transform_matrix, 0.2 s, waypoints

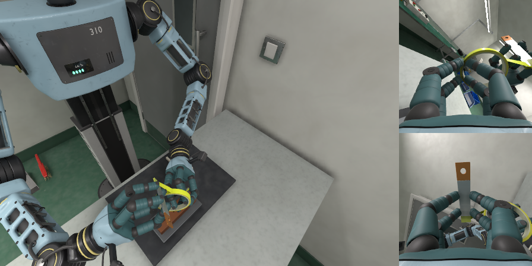R 559 -103 347, 27 90 34, 32 25 -91, 14, tips 19 -16 130, 19 14 129, -19 15 130, -19 -15 130. L 565 -50 239, 76 -65 9, -44 -40 81, 0, tips 18 7 130, 19 -10 130, -19 -12 132, -19 5 130. Base. Camera 713 -178 730, -43 51 -75, 72 70 6
right matrix: 0.906 0.321 0.275 0.559 -0.360 0.246 0.900 -0.103 0.222 -0.915 0.338 0.347; gripper: 0.014; thumb: 0.019 -0.016 0.130; index: 0.019 0.014 0.129; middle: -0.019 0.015 0.130; ring: -0.019 -0.015 0.130
left matrix: 0.489 -0.435 0.756 0.565 0.650 -0.395 -0.649 -0.050 0.581 0.809 0.089 0.239; gripper: 0.000; thumb: 0.018 0.007 0.130; index: 0.019 -0.010 0.130; middle: -0.019 -0.012 0.132; ring: -0.019 0.005 0.130
base: 0.000 0.000 0.000

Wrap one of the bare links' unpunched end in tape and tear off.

right matrix: 0.894 0.352 0.277 0.557 -0.358 0.188 0.915 -0.108 0.270 -0.917 0.294 0.340; gripper: 0.000; thumb: 0.019 0.000 0.123; index: 0.019 -0.015 0.113; middle: -0.019 -0.015 0.112; ring: -0.019 0.015 0.112
left matrix: 0.249 -0.607 0.755 0.593 0.485 -0.597 -0.639 -0.024 0.838 0.525 0.145 0.263; thumb: 0.020 -0.012 0.120; index: 0.017 0.023 0.105; middle: -0.021 0.019 0.113; ring: -0.021 -0.024 0.109
